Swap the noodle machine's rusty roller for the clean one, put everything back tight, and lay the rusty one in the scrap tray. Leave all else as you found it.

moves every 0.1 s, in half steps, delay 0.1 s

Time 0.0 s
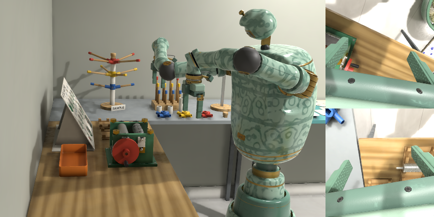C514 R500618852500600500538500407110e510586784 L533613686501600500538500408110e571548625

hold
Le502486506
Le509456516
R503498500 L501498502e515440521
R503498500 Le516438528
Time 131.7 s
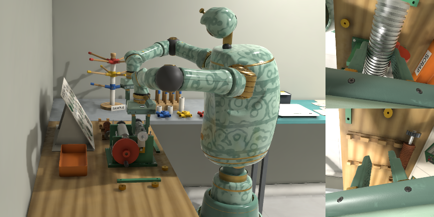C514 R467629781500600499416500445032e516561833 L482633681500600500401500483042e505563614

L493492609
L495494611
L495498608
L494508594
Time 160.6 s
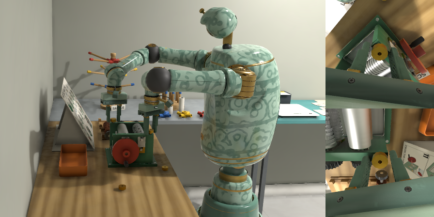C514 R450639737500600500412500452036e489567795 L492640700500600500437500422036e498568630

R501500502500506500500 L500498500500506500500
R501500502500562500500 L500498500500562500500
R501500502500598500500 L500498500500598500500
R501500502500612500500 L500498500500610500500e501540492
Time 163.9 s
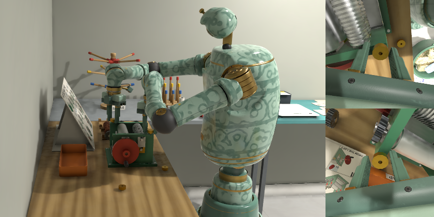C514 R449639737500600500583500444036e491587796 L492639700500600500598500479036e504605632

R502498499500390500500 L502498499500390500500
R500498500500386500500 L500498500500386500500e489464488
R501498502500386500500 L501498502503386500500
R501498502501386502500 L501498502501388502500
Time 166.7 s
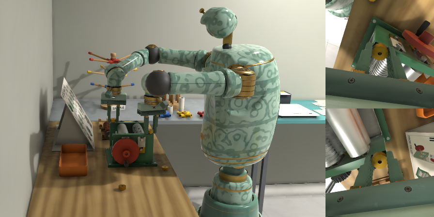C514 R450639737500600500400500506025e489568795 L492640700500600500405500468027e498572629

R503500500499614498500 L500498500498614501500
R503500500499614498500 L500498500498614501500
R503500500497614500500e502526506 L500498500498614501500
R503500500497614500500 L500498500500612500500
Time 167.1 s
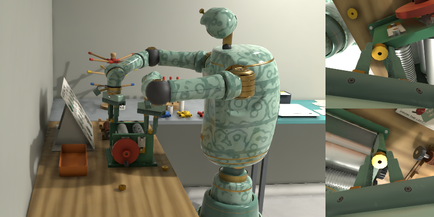C514 R449639737500600500437499578025e489571796 L492640700500600500413500549027e498580629

R503500500497614500500 L500498500500614500500
R503500500497612500500 L500498500500614503500e506538501
R503500500497614500500 L500498500500614503500
R503500500497614500500 L500498500500612500500
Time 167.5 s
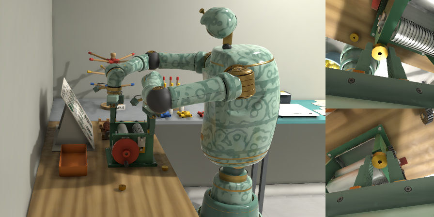C514 R449639737500600501516500599025e490576797 L492640700500600500478500598027e499587629

R503500500497614500500 L500498500500612500500e509536506
R503500500497612500500 L500498500501612502500
R502500499497612500500 L500498500501614502500
R502500499497614500500 L500498500498614501500e509538508
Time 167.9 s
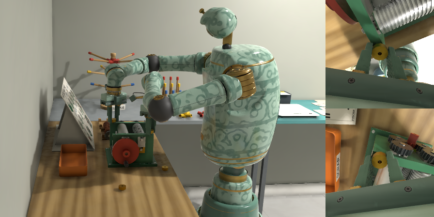C514 R449639737500600500584500555025e490580797 L492640700500600500557500582027e501595629

R502500499497614500500 L500498500498614501500
R503500500498614501500 L501498502500612500500
R500500500500614500500 L501498502501614502500
R500498500499606498500 L501498502501606502500e514536512
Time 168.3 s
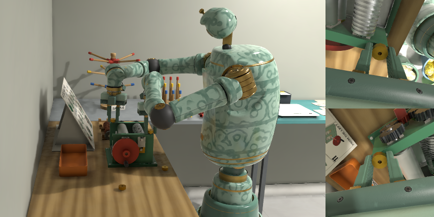C514 R449639737500600500597500474025e491585797 L492640700500600500599500513027e503602631

R500498500497566500500 L501498502500566500500
R500498500498524501500 L501498502500524500500
hold
hold
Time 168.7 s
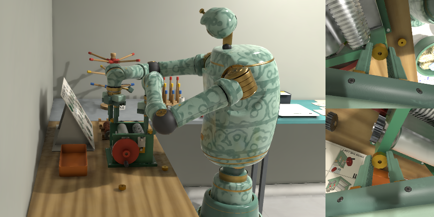C514 R450639737500600500572500431025e491588796 L492640700500600500593500463027e505607633

R500498500500492500511 L501498502500490500510
R500498500500476500500 L501498502500472500500
R500498500500444500500 L500500500500438500500
R503500500500414500500 L502500499501406502500e492474489
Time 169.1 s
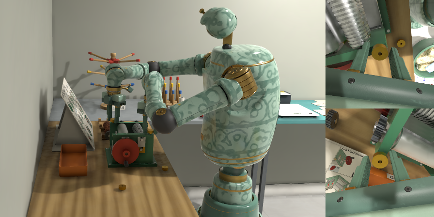C514 R449639737500600500577500436036e491587796 L492639701500600500596500471037e504606633

R503500500500398500500 L502498499501390502500
R502498499500396500500 L500498500502386499500
R500498500500396500500 L500498500502386499500e491466492
R500498500500396500500 L502500499500388500500
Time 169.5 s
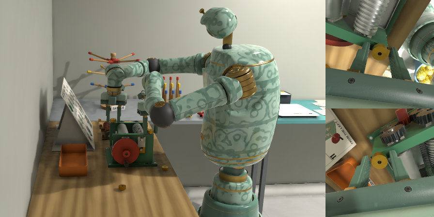C514 R450639737500600500600500500036e490583797 L492640700500600500589500545037e502599630

R501498502498394501500 L503500500500388500500
R503498500498396501500 L501498502500388500500
R502500499501394502500 L500498500500386500500e492468496
R500498500501394502500 L502498499503386500500
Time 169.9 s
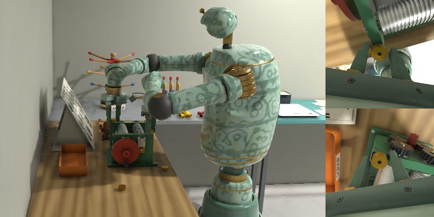C514 R450640737500600499572500570036e490579797 L492640700500600500528500596037e500591629

R500498500501396502500 L502498499503386500500
R501498502500396500500 L501498502500386500500
R503500500500394500500 L501498502500386500500e494468502
R500498500500394500500 L500498500502388499500
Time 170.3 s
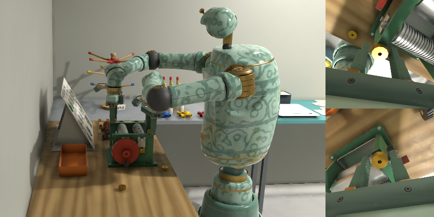C514 R450640737500600500493500600036e490574797 L492640700500600500438500579037e499582629

R502498499501396502500 L502500499502388499500
R502498499501396502500 L502500499500386500500
R503500500500396500500 L503498500500388500500
R501498502500396500500 L501498502502388499500
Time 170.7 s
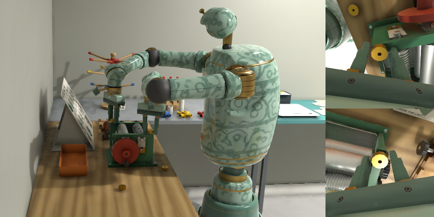C514 R450640737500600500432500573036e489571796 L492640700499600500402499518037e498577629

R500498500500394500500 L500498500502386499500e499472506
R500498500500394500500 L502498499502386499500
R500498500500396500500 L502500499502388499500
R502500499500396500500 L501500502500388500500
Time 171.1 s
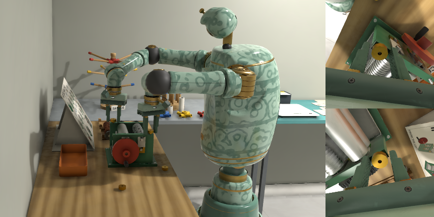C514 R450640737500600500400500505036e489568795 L492640700500600500421500439037e498570630

R502500499501396502500 L501498502500386500500
R503498500501404502478 L500498500502396499477
R501498502500446500500 L502498499502448499500
R500498500500498500500 L502498499500510500500
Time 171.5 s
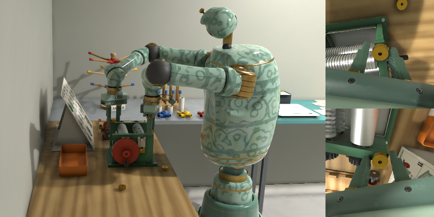C514 R450640737499600500427499432026e489566795 L492640700500600500495500400026e498562632

R503498500500554500500 L503498500498564501500e498526491
R503498500499590498500 L502498499498596501500
R503498500499606498500 L502498499498612501500
R503498500500608500500 L502498499498614501500
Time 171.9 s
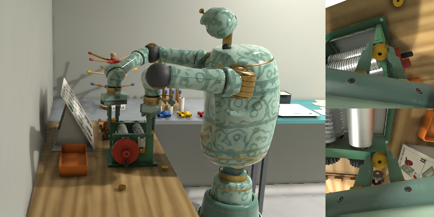C514 R450640737500600500409500460025e489567795 L492640700500600500457500410025e498566631

R503498500500610500500 L500498500498614501500
R503498500499610498500e501522504 L500498500498614501500
R503498500499608498500 L500498500498612501500
R503498500497608500500 L502498499498614501500e502536493
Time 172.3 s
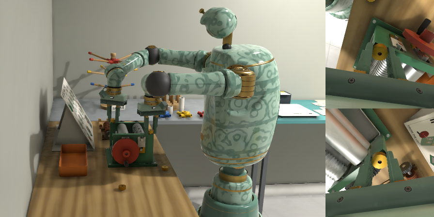C514 R450640737500600500407500538025e489570796 L492640700500600500404500472025e498573629

R503498500497610500500 L502498499500614503500
R503498500499610498500 L500498500500614503500
R503498500499608498500 L500498500500612503500
R503498500497608500500 L500498500500614503500e504536499
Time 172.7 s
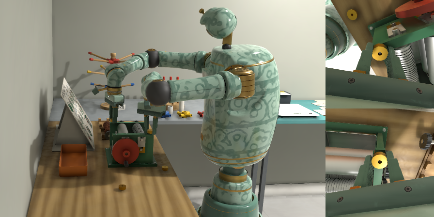C514 R450640737500600500462499593025e489573796 L492640700501600500415501552025e498580628

R503498500497610500500 L500498500500614503500
R503498500497610500500 L500498500500614503500
R503498500497608500500 L500498500501612502500
R503498500497608500500 L500498500501614502500e510538503
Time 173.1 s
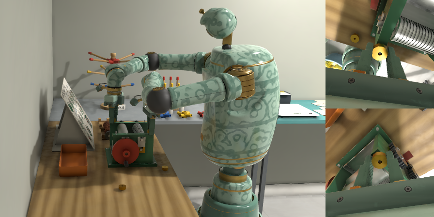C514 R450640737500600501540500592025e490577797 L492640700501600500482500598025e499587629

R503498500497608500500 L500498500501614502500
R503498500497606500500 L500498500501610502500
R503498500498592501500 L500498500501594502500e508532504
R503498500500574500500 L500498500501574502500
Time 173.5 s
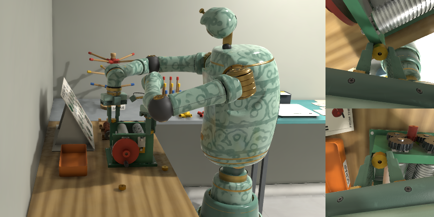C514 R450640737500600500593500536025e490581797 L492640700500600500560500580025e501594629

R503498500500556500500 L500498500501556502500
R503498500500538500500 L500498500500540500500
R503498500500520500500 L500498500500522500500
hold
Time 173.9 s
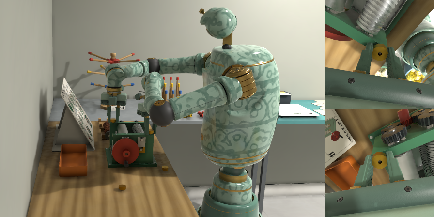C514 R449640737500600500600500493025e490584797 L492640700500600500588500548025e502598630

hold
R503498500500518500500
R503498500500536500500
R503498500500538500500
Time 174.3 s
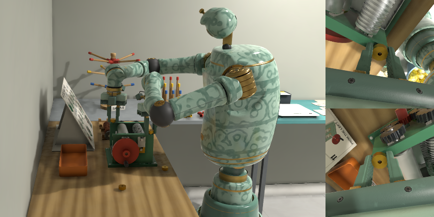C514 R449640737500600500599500485025e490584797 L492640700500600500589500546025e502599630

R503498500500530500500
R503498500500518500500
hold
hold
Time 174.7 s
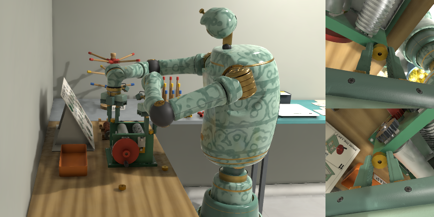C514 R449640737500600500593500463025e491586796 L492640700500600500589500545025e502599630

R503498500500516500500
R503498500500534500500
R503498500498538501500
R503498500498532501500
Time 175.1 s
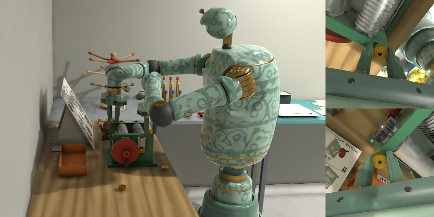C514 R449640737500600500587500451025e491586796 L492640700500600500589500545025e502599630

R503498500499518498500
hold
hold
R503498500500490500511
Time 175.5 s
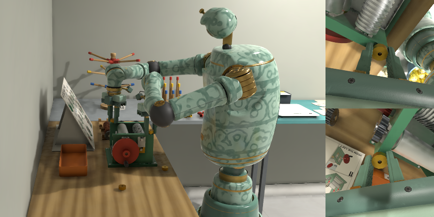C514 R449640737500600500579500439025e491587796 L492640700500600500589500545025e502599630

R503498500500476500500
R501498502500444500500
R500498500500414500500
R500498500500398500500
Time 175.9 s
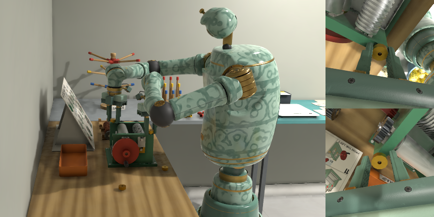C514 R450640737499600500590500456036e491586797 L492640700500600500589500545025e502599630

R502498499500396500500
R502500499500396500500
R500500500500396500500
R500498500501396502500
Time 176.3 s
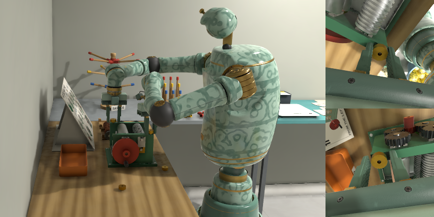C514 R450640737500600500596500529036e490582797 L492640700500600500589500545025e502599630

R500498500501398502500
R502498499500398500500
R500500500500396500500
R500498500500396500500
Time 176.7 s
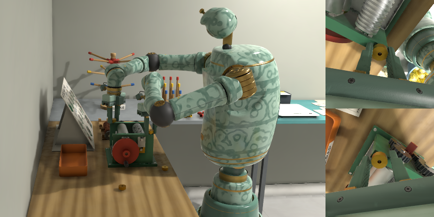C514 R450640737500600500549500587036e490577797 L492640700500600500589500545025e502599630

R503498500501396502500
R500498500501396502500
R500500500500396500500
R500498500500396500500
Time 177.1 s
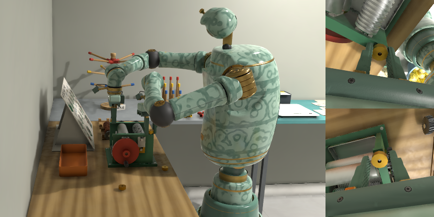C514 R450640737500600500474500597036e489573796 L492640700500600500589500545025e502599630

R503498500500406500478
R502498499500448500500
R500500500500496500500
R500500500500532500500
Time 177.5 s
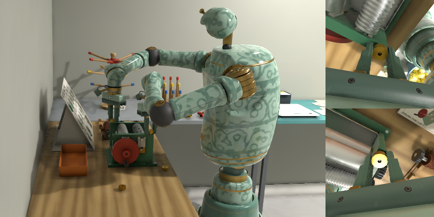C514 R450640737500600500424500564026e489571796 L492640700500600500589500545025e502599630

R500500500500548500500
R500500500500536500500
hold
hold
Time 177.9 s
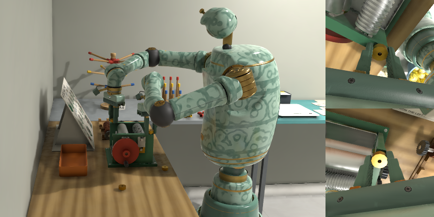C514 R450640737500600500441500580026e489572796 L492640700500600500589500545025e502599630

hold
R500500500500504500514 L500498500500502500515
hold
hold
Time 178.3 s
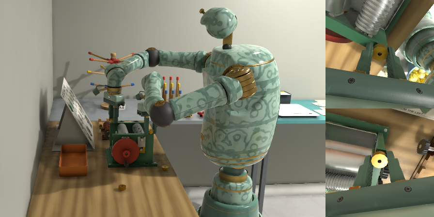C514 R450640737500600500442500581039e489572796 L492640700500600500589500545027e502599630

R502498499
hold
hold
hold
L502478499
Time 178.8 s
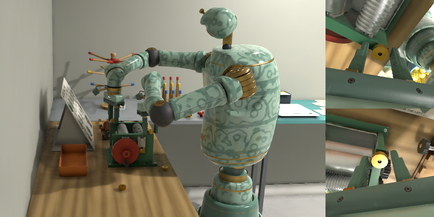C514 R450640737500600500443500582040e489572796 L492640700500600500590500544040e502599630

L502458499500498500503
L500454493500490500500
R500496500 L497466482500478500500
R502478499 L490480466500458500500e506478468
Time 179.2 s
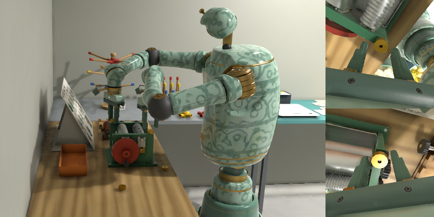C514 R450640737500600500443500582040e489572796 L492632699500600500587500549043e500593629

R503458498500498500503 L483494453500440500500
R513452491500492500500 L480504443500428500500
R529462479500486500500 L478514437500422500500
R551472458500474500500 L477518435500420500500
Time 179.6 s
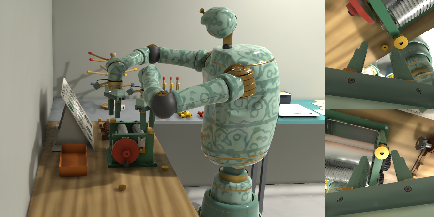C514 R451632736500600500440500580043e490568796 L488632689500600500557500582043e503588621

R569480442500464500500 L477522435500420500500
R582488432500456500500 L480526435500420500500
R585496430500454500500e491500464 L480530435500420500500e531508455
R584500428500454500500e490504456 L477532435500420500500e532510459
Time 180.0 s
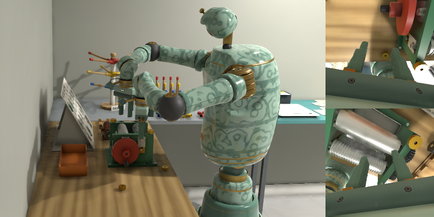C514 R466629723499600500420500560043e489564793 L483637675500600500500500600043e509587609

R584506428500456500500 L475532436500420500500e532508462
R585508430499456498500 L477534435500420500500
R585512430500454497500 L477538435498420501500
R583516431500454500500 L478540437498420501500
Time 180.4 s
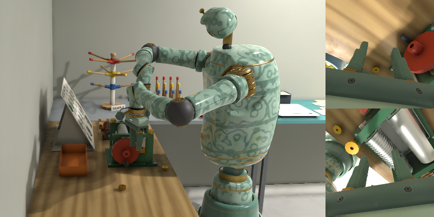C514 R484630708500600500405500531043e487565782 L478645661500600500444500583043e516589601

R582520432500456500500 L478542437500420500500
R582524432499456498500 L477544435500420500500
R579530435499458498500 L478548437500420500500
R564536448500466500500 L479550438501422502500
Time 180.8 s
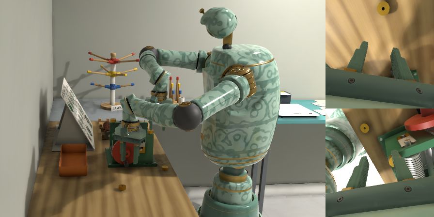C514 R501635694500600500400500498043e486567766 L473654647501600500407500537043e522591595

R544542462500476500500 L481550440500426503500
R523554481499488498500 L484540455498442501500
R508570494 L489530468500460500500
R500586500498500501500 L494514485500480500500
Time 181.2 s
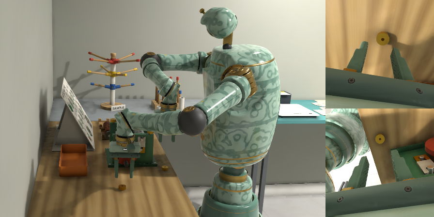C514 R509645687500600500402500483043e488572754 L470664636500600500401500489043e525594593

R501594502
R501580502 L500498500
R500554500
R500528500 L501498502500500500500
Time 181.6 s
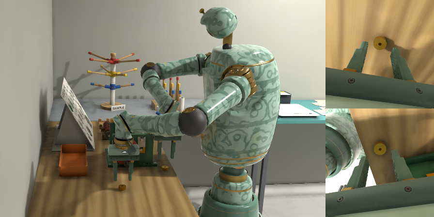C514 R509663687500600500402500483043e489584752 L469665635500600500401500483043e526594593

hold
hold
L500500500
R500500500 L500502500
R500514500 L500514500
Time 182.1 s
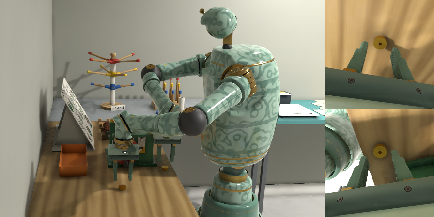C514 R509665687500600500401500483043e490586752 L469665635500600500401500483043e526594593

R500528500 L500528500
R500532500 L501532502
R500530500 L501530502
R503526500 L501526502
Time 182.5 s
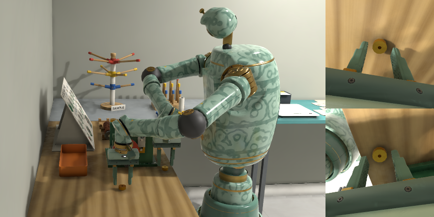C514 R509670687500600500401500483043e490589752 L469670635500600500401500483043e526597594

R501520502 L500520500
R501510502 L502512499
R500502500
hold
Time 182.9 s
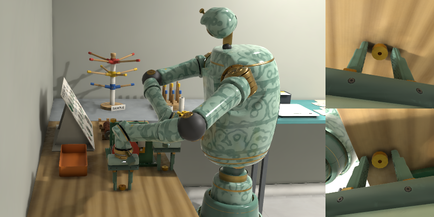C514 R509675687500600500401500483043e491592751 L469675635500600500401500483043e526599595

R502500499500500500471 L500498500500500500471
hold
hold
hold
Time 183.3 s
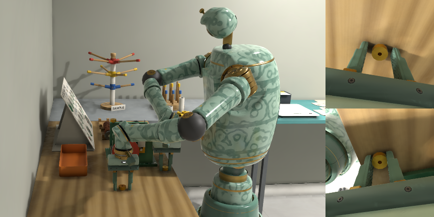C514 R509675687500600500401500483025e491592751 L469675635500600500401500483043e526599595

hold
hold
hold
hold
R501482502 L501484502498498501500
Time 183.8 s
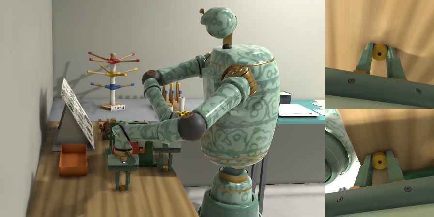C514 R509675687500600500401500483025e491592751 L469675635500600500401500483025e526599595

R501462502 L499466506498494501500
R501438502e490468510 L497448517500478500500
R501418502 L495436534502460499500
R499400506502496499500 L488430551502440499500
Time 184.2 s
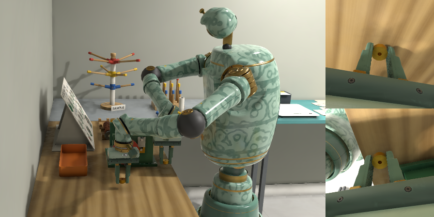C514 R509665687500600500401500483025e490588752 L468667637500600500404500472025e525596595

R496392511502488499500 L485428563500424500500
R489394526500474500500 L485434568500416500500
R481402541500458500500 L485438568500414500500
R472420560502440499500 L485444568502414499500
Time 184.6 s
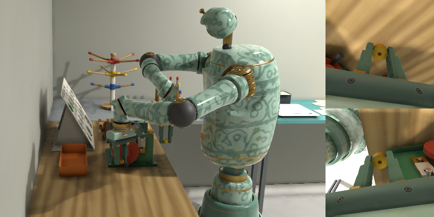C514 R507643691499600499405499470025e487573757 L465653650500600500433499426025e517589599

R463442574502424499500 L484450569503414500500
R458464585500414500500 L485454571501412502500
R456482589501408502500 L485456571500412500500
R456496589503408500500 L485460568502414499500
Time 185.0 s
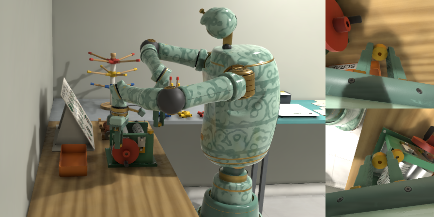C514 R499632707500600499436499423025e487559773 L462642665499600500491500400025e508581608

R456504589503408500500 L485466568503414500500
R456508589501408502500 L485470568501414502500
R458508588501408502500 L485474568500416500500
R458506585503412500500 L486480565502420499500
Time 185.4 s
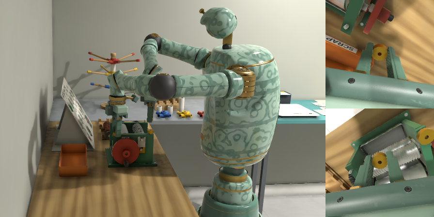C514 R490633725500600499499499400025e490554792 L458635679500600500551500414025e501572620

R463504577503420500500 L487488557503428500500
R471500559501438502500 L491494542501444502500
R481496539500458500500 L494498529501462502500
R491496519500478500500 L498500514500482500500
